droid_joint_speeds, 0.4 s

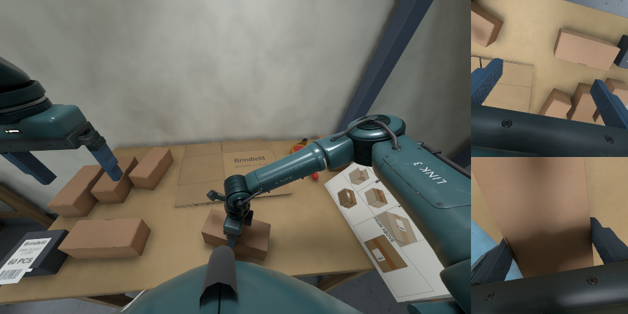R joints 88 16 -117 109 -101 65 26, 346 -27 81, 0 0 -100, 94 -35 0, 88. L joints -15 126 36 125 -52 83 -131, 325 260 390, 0 0 -100, 0 100 0, 110. Torso joints 484. Base. Head -4 41. Camera 113 -6 600, 75 -5 -66, -7 -100 0

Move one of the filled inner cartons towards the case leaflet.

[0.30, 0.53, 0.02, 0.43, 0.16, 0.09, 0.30, 0.31, 0.00, 0.00, 0.00, 0.01, -0.01, -0.01, 0.01, 0.00, 0.003, 0.000, 0.000, 0.000, 0.00, 0.00]
